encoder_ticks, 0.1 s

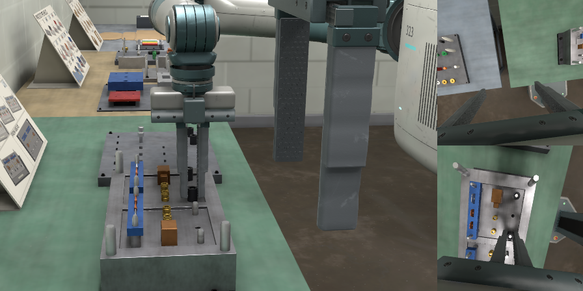R joints 92 21 -90 116 -88 90 5, 490 -23 65, 0 0 -100, -100 1 0, 16. L joints 127 76 -97 108 -72 115 -145, 446 504 278, 0 0 -100, 0 -100 0, 128. Torso joints 665. Base. Camera 570 937 435, -12 -95 -29, -99 12 1
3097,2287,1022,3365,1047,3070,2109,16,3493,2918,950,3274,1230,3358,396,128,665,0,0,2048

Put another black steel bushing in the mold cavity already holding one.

3097,2287,1022,3364,1048,3071,2108,31,3493,2918,950,3273,1230,3358,396,128,665,0,0,2048
